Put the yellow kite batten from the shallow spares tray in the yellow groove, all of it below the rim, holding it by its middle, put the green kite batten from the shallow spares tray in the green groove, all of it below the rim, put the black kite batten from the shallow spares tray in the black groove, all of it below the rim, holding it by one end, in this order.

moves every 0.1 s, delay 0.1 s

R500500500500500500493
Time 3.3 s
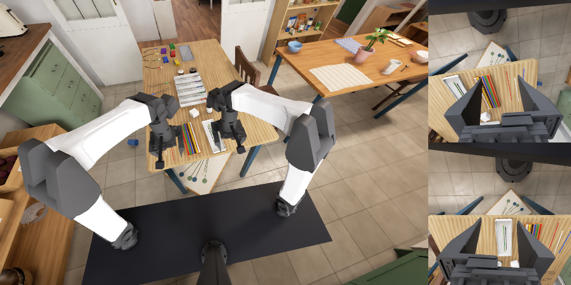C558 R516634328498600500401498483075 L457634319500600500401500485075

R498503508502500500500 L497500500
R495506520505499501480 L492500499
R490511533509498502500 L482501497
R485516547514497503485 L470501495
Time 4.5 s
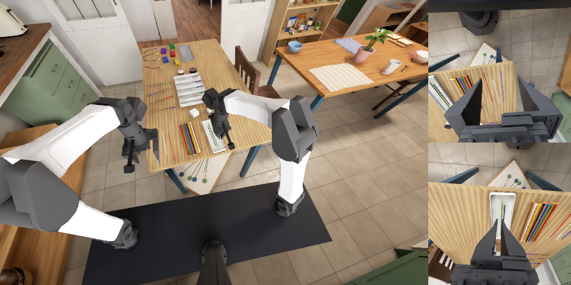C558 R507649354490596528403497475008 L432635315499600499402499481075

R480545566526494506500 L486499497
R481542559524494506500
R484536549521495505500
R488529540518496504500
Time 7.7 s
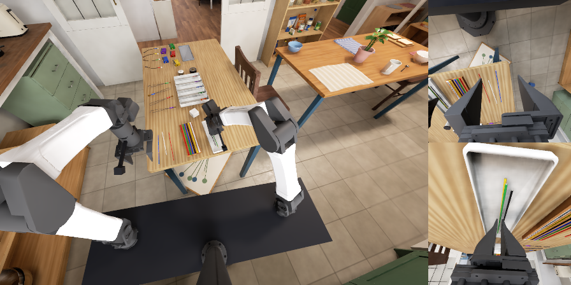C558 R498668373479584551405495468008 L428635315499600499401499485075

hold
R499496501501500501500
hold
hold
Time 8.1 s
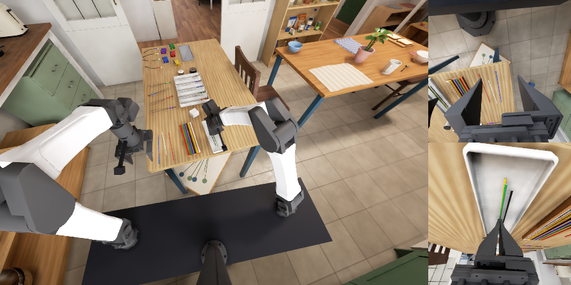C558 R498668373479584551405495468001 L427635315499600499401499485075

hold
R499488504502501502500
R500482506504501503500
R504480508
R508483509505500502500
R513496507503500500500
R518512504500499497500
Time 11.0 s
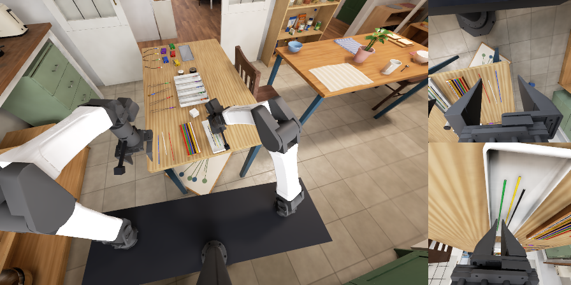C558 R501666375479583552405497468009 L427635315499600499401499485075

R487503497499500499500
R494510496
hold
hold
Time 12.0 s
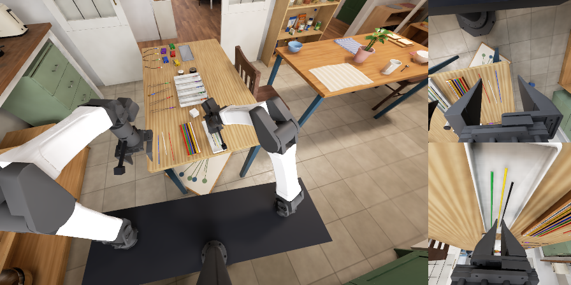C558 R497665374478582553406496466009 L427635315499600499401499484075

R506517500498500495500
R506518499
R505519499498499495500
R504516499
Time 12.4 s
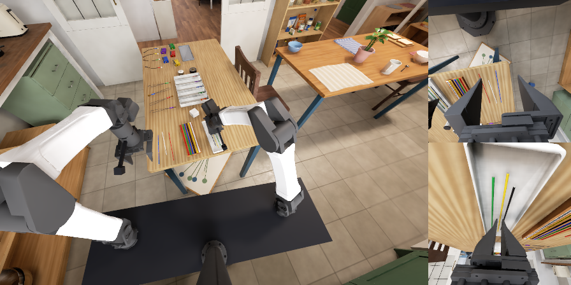C558 R498668374480583552406498467009 L427635315499600499401499484075

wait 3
R504511500499500497500
hold
hold
R501503501500500499491
R499496502501500500500
R499495502
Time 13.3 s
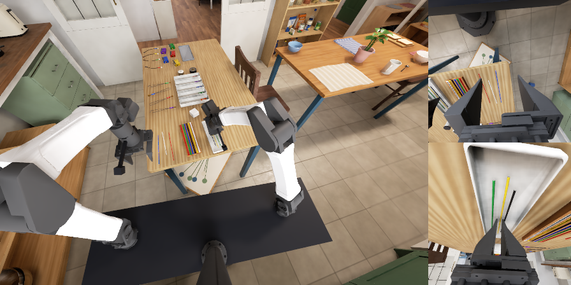C558 R498669374480583551406498466002 L427635315499600499401499484075

R499495502
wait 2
R498481505504500502500
R495468507506500504500
R486457508507501506500
R476452508508502507500
R464462503505502505500
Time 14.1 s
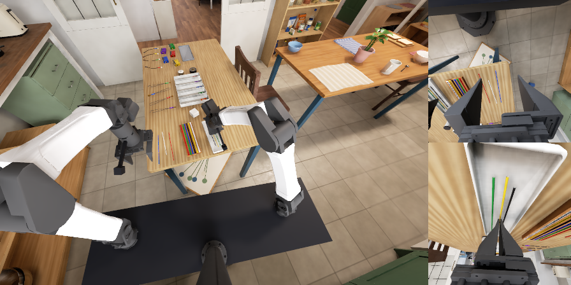C558 R498666374479582553406497466001 L427635315499600499401499484075

R451479498502503503500
R441492491500503501500
R438506486497503499500
R443521482494504496500
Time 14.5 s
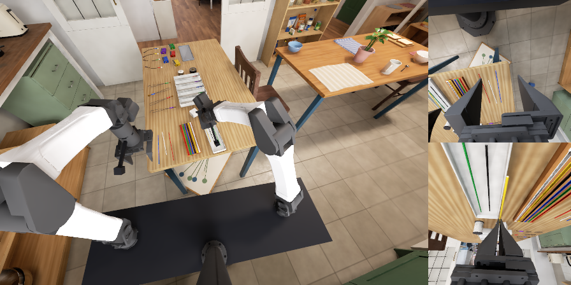C558 R485655376473577558406493466001 L427635315499600499401499484075

R452529480492505494500
R466528482492505493500
R478524487494505493500
R491521490495505494500
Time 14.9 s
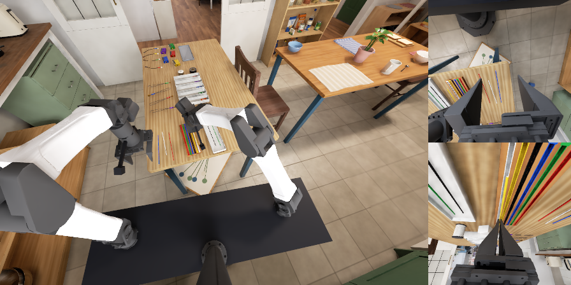C558 R468661372475580554406493466001 L427635315499600499401499484075

R500521493496504494500
hold
hold
hold
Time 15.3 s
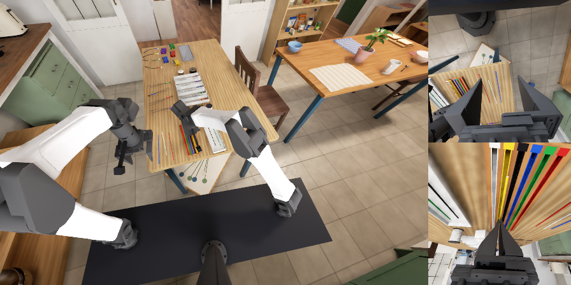C558 R468664370479583552405495468001 L427635315499600499401499484075

hold
R501507500499502498500
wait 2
R500511499499500497500
R500515497499498497500
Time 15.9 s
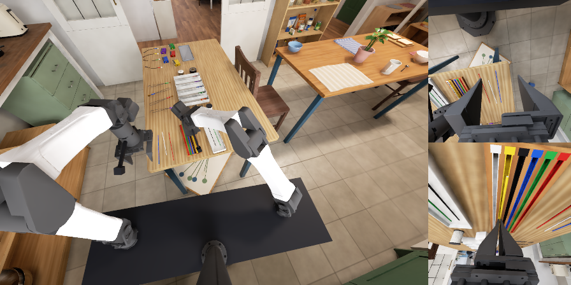C558 R468664370479583552405495469001 L427635315499600499401499484075

R501518496498498496500
R502519496
R501518496
hold
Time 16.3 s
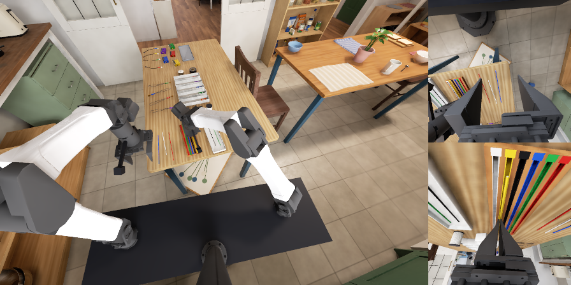C558 R468666369480584551405496469001 L427635315499600499401499484075

R501514497499498497500
hold
hold
R499504499500499499510
R499497500501500500508
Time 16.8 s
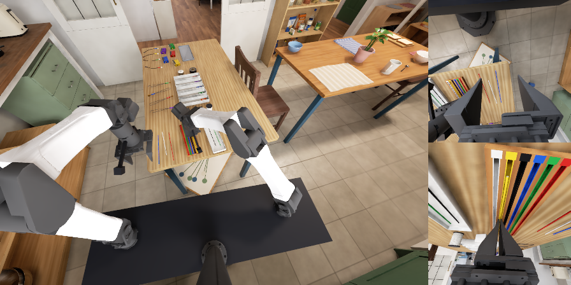C558 R468666369480584551405496468011 L427635315499600499401499484075

R498495501501500501500
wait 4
R500487503502500503500
R502478507503499504500
R510473510504499506500
R519469512505499506500
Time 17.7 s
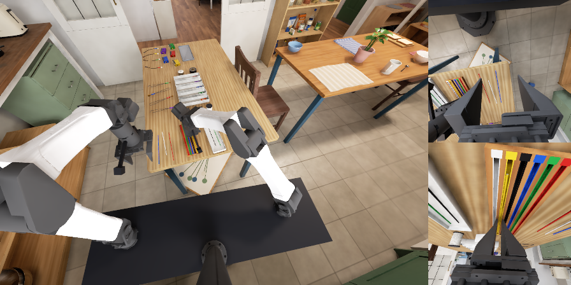C558 R468666370480583551405496469009 L427635315499600499401499484075

R533468514506499507500
R545470519507499507500
R555476521508499506500
R560483521
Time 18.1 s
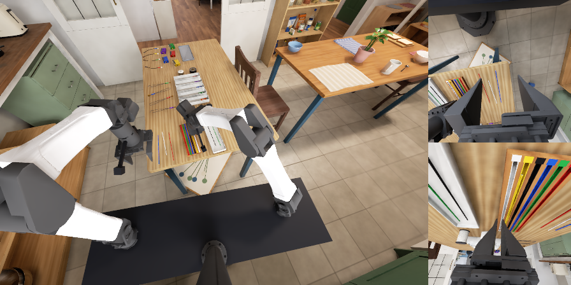C558 R478661371478582553405495469009 L427635314499600499401499484075

R558490519507497503500
R553496516
R543509511503496500500
R532522505500495499500
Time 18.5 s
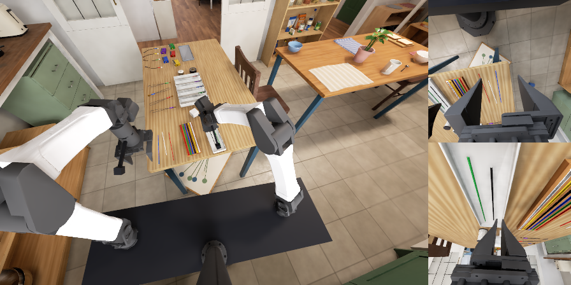C558 R495662375479581555404495471009 L427635315499600499401499484075

R520525502498496498500
R510522499498496499500
R504518499498496499500
R501516498
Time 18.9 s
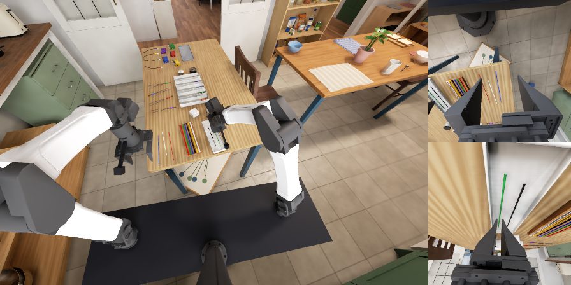C558 R502666376480582554405497470009 L427635314499600499401499484075

hold
hold
hold
hold
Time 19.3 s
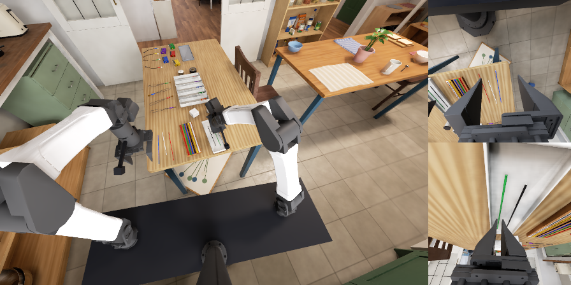C558 R502667376479582554405497468009 L427635314499600499401499484075

R504513498498501498500
R505515499498503498500
R506518498497503497500
R506520497
R506519497497503497500
hold
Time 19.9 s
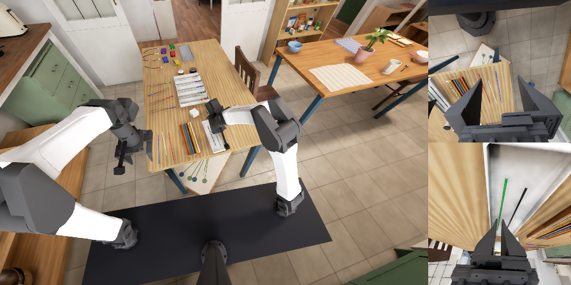C558 R502668376480583553405497469009 L427635314499600499401499484075

hold
hold
hold
R503505500500501499491
R501498502501501500500
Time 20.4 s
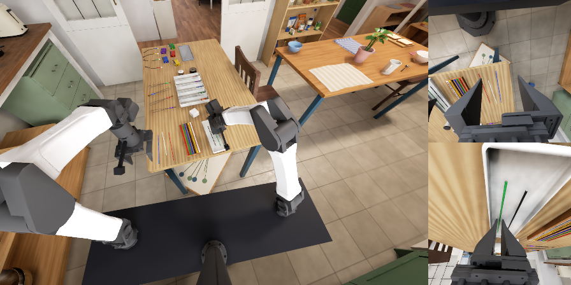C558 R502669376481583553405497469002 L427635314499600499401499484075

R501497502
R501497502501500501500
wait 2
R498484504504500502500
R494471507506500504500
R485460507508501505500
R473453506509501506500
R460462501506501505500
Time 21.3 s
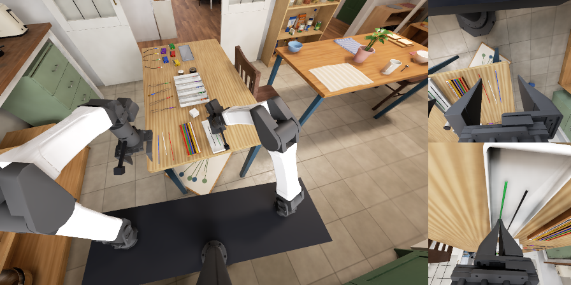C558 R502667376480582554405497469001 L427635314499600499401499484075

R447477495503501503500 L499498499
R435488488500501502500
R430499481497502500500
R431512476
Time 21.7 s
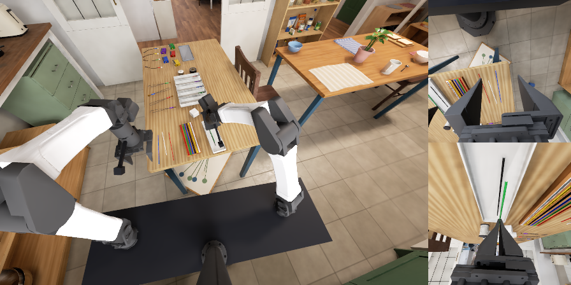C558 R490657377475577558406494467001 L427635314499600499401499484075

R434518473492504495500
R440518474493504494500
R447516478494504494500
R462517482495504494500
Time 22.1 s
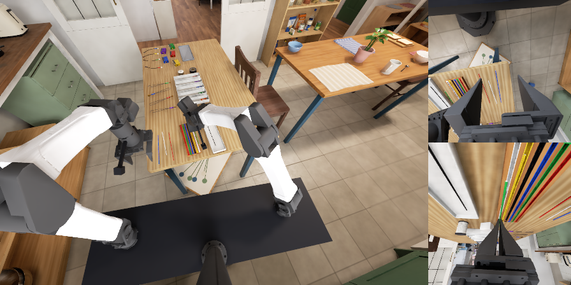C558 R469658372473578556406492466001 L427635314499600499401499484075

R479521485495505493500
R494526489494504492500
R504527492
R507523495
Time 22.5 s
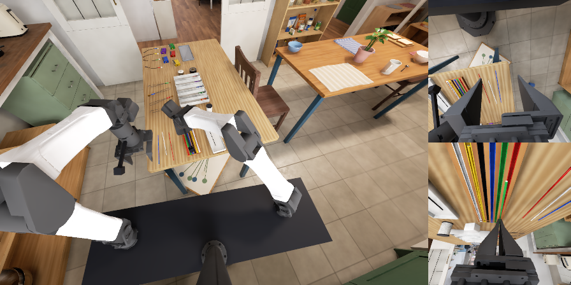C558 R457659368474580555406492467001 L427635314499600499401499484075

R507517497497503495500
hold
R503508501
hold
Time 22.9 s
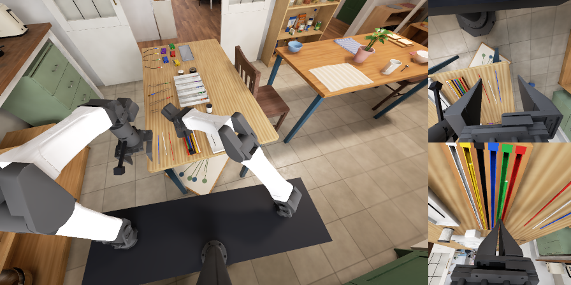C558 R459663366478583552405495468001 L427635314499600499401499484075

hold
R503510502500502497500
R504513502500502496500
R505515502
R505517501
R506519501499501496500
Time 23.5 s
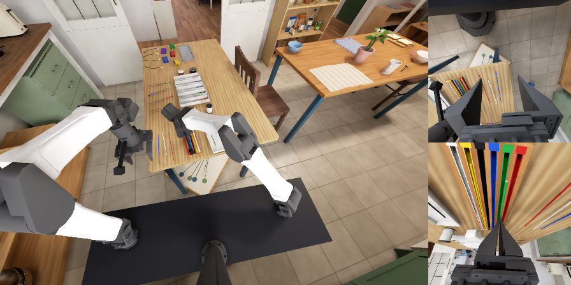C558 R459663367479583552405495469001 L427635314499600499401499484075

R506519500499501496500
hold
R505518500499501496500
hold
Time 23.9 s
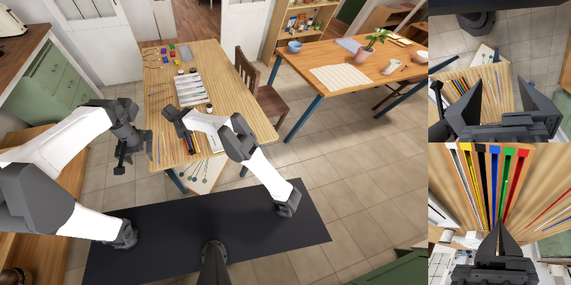C558 R459665367480583552405496469001 L427635314499600499401499484075

hold
hold
hold
hold
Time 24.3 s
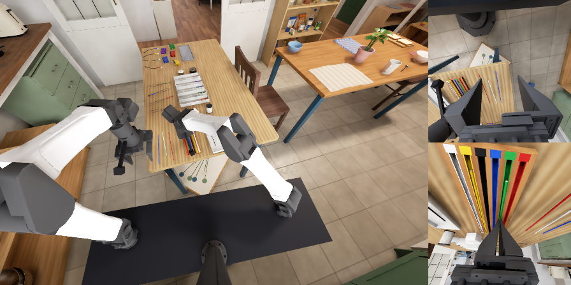C558 R459666367480583552405497469001 L427635314499600499401499484075

R502503501500501499510
R500496502501500500508
R499495501
hold
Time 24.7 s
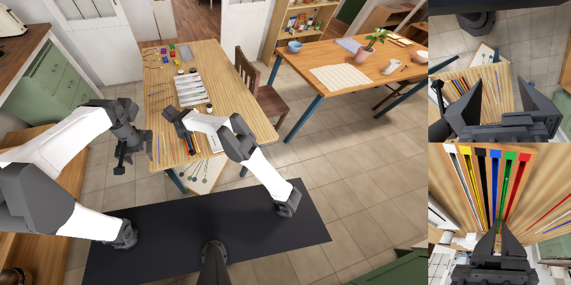C558 R459666367480583552405497469009 L427635314499600499401499484075

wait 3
R501486505502500502511
R503478507504500503500
R509472505504500505500
R517469502504499506500
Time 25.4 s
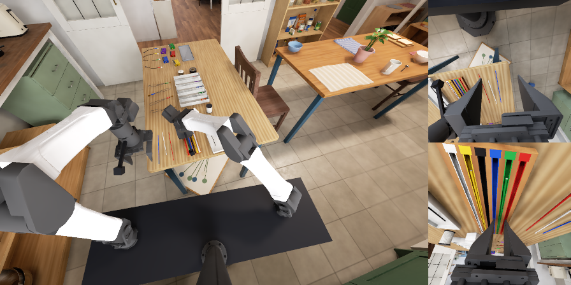C558 R460666367480583552405497469020 L427635314499600499401499484075

R530468499505499507500
R541469499506499508500
R550475498506498508500
R556483497506498508500
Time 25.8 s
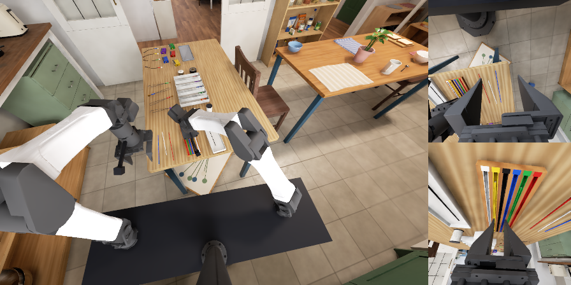C558 R471661364480582553405496470020 L427635314499600499401499484075

R559488496506497507500
R557490496
R552492496506497506500
R545495496506497505500
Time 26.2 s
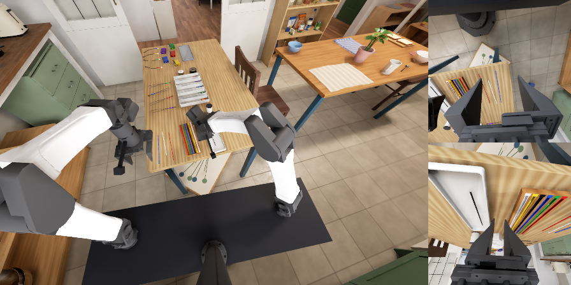C558 R487662361479582554405495470020 L427635314499600499401499484075

R536507496503497503500
R528521494500496500500
R519525495498497498500
R511523495498497498500
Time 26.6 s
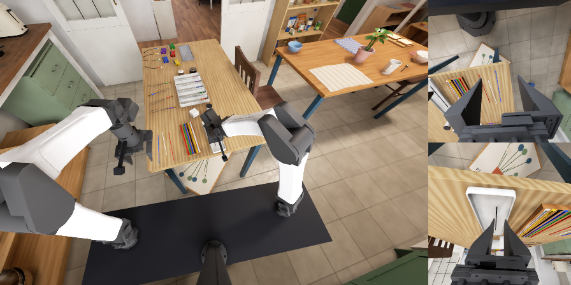C558 R500666358479582554405496469020 L427635314499600499401499484075

R504517497
R501513499
hold
hold
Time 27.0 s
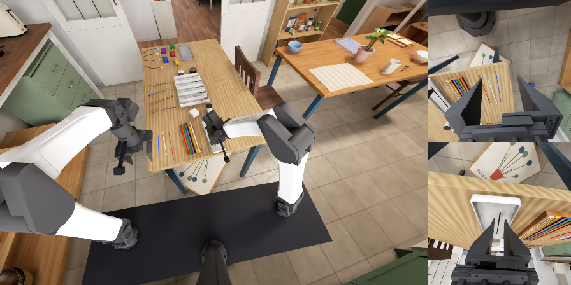C558 R500667358479582554405496468020 L427635314499600499401499484075

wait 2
R503512497497498498489
R502513496
R503515496
R503516495496498497500
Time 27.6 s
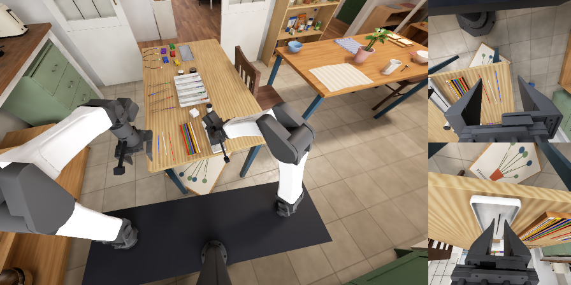C558 R500668358479582553405496468020 L427635314499600499401499484075

hold
hold
R502511497
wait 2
R501504500499500499500
R500498502500500500492
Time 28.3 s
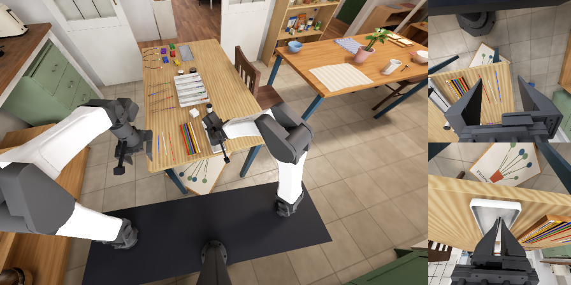C558 R500669358479582553405496468008 L427635314499600499401499484075

R499497502501500501500
R499497502
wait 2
R497485505503500503500
R493472508506500505500
R483462509507501507500
R472455509508501508500
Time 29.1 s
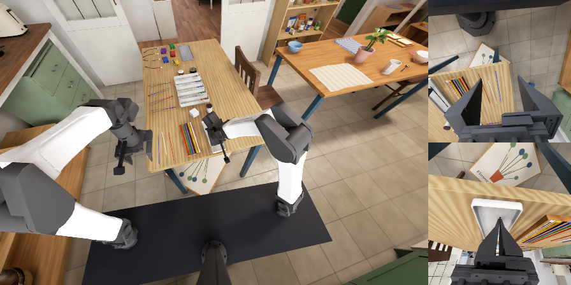C558 R500668358479582553405496468001 L427635314499600499401499484075

R459464507506502506500
R448479503503502503500
R439490499500502501500
R438504495497503498500
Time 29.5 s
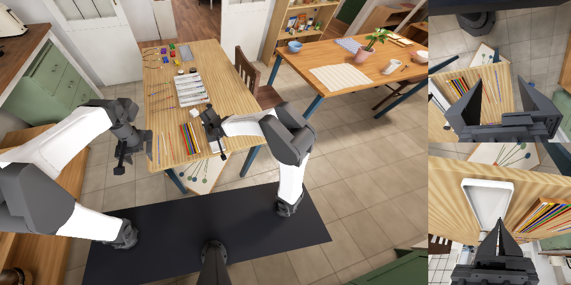C558 R490658361473577558406492467001 L427635314499600499401499484075

R445518490494503494500
R454522488493504493500
R465522488494504492500
R477521490495504493500
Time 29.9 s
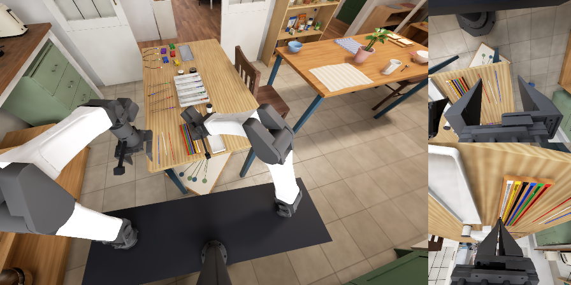C558 R474659360472577557406491466001 L427635314499600499401499484075

R490521493495504493500
R499522495
R504519497496503494500
hold
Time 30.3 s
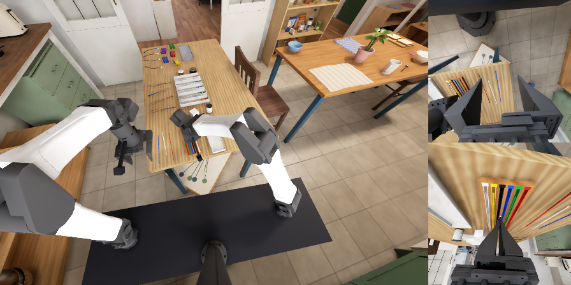C558 R468662358475580554406493468001 L427635314499600499401499484075

hold
R501506501
hold
hold
